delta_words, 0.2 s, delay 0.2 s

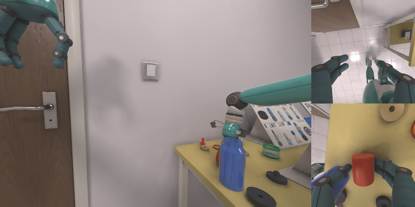R 286 248 407, -16 99 -2, 79 14 60, 53, tips 0 -35 146, 12 35 147, -12 35 147. L -256 -77 227, 0 100 -1, 99 1 13, 69, tips 0 44 146, 12 -42 147, -12 -42 147. Base. Camera 282, 0 7 100, 100 0 0

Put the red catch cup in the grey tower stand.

R left 3 up 7 away 3 tipright 1 close 19t500503500i500497500m500497500 L right 0 open 1t500500499i500500500m500500500 B500500500
